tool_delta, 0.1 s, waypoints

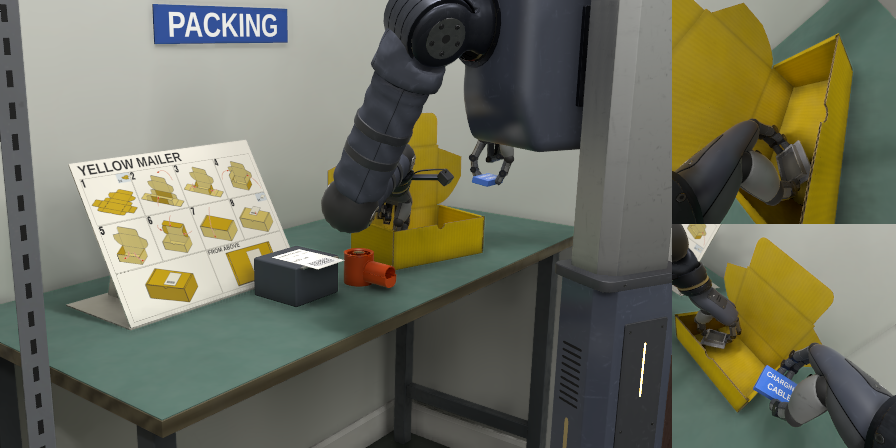R 343 313 1774, -17 98 -1, -79 -13 59, 34, tips 15 22 124, 24 71 125, 7 71 125, -10 43 56, -22 42 51. L 135 442 1697, -12 99 2, -19 0 -98, 44, tips 15 -16 124, 24 -75 125, 6 -76 126, -10 -43 56, -22 -41 51. Base. Camera 486, 0 23 97, 100 0 0

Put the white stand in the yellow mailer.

R499500499499500500486t501518496i498491498m499492497r501499500l501500500 L503500522500500500486t501482497i498510498m499508498r500500500l501501501 B500500500
